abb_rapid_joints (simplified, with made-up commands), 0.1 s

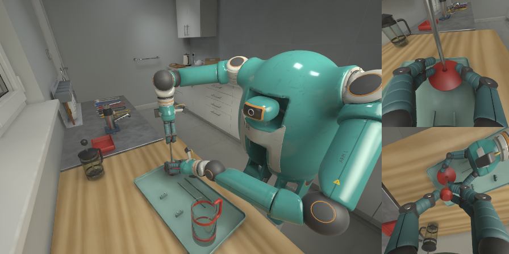R joints 71 61 -49 114 -94 101 168, 418 -199 184, 0 0 -100, 22 97 0, 16, tips 0 -17 145, 12 16 146, -12 16 146. L joints 52 22 -67 93 -142 18 -95, 417 -192 56, 28 -89 -35, -95 -22 -21, 38, tips 0 28 146, 12 -27 147, -12 -27 147. Torso joints 477. Base. Camera 645 388 546, -44 -78 -45, -86 50 -4
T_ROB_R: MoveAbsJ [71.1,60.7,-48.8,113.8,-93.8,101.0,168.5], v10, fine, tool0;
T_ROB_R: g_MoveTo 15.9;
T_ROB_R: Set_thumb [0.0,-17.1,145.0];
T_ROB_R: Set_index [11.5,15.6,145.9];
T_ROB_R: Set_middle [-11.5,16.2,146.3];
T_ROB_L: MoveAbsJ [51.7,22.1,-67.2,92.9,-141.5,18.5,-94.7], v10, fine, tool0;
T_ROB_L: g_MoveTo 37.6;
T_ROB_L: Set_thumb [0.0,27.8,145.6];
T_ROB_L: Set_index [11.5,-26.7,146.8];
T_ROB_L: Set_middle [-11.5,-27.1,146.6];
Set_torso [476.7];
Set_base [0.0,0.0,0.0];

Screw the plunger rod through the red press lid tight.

T_ROB_R: MoveAbsJ [71.4,60.8,-48.7,113.8,-93.5,101.2,168.5], v20, fine, tool0;
T_ROB_R: g_MoveTo 14.1;
T_ROB_R: Set_thumb [0.0,-17.1,144.1];
T_ROB_R: Set_index [11.5,16.7,146.0];
T_ROB_R: Set_middle [-11.5,17.2,146.3];
T_ROB_L: MoveAbsJ [51.7,22.0,-67.8,91.9,-141.4,18.9,-94.8], v150, fine, tool0;
T_ROB_L: g_MoveTo 33.9;
T_ROB_L: Set_thumb [0.0,27.5,146.0];
T_ROB_L: Set_index [11.5,-27.1,146.9];
T_ROB_L: Set_middle [-11.5,-20.5,145.5];
